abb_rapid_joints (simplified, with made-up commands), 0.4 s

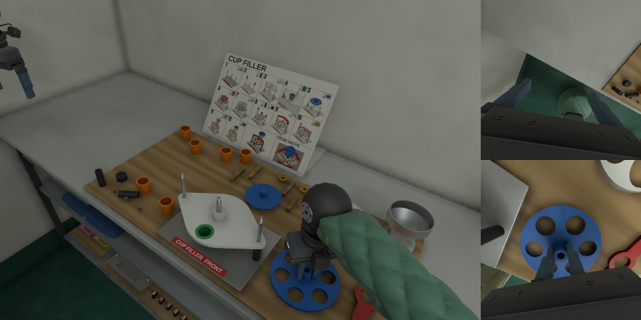R joints 119 83 -124 123 -90 83 11, 580 -486 37, 0 0 -100, 49 -87 0, 24. L joints 114 64 -101 107 103 -97 43, 714 403 238, 0 0 -100, 0 -100 0, 110. Torso joints 525. Base. Camera 167 -450 647, 75 24 -62, 33 -94 4
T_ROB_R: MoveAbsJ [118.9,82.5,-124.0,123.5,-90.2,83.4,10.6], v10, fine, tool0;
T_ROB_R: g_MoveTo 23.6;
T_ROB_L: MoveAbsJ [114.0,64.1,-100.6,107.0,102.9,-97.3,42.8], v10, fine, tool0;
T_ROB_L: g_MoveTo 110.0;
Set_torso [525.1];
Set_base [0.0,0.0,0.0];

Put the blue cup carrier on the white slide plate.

T_ROB_R: MoveAbsJ [122.1,82.1,-117.8,123.5,-84.5,90.8,8.5], v200, fine, tool0;
T_ROB_R: g_MoveTo 17.6;
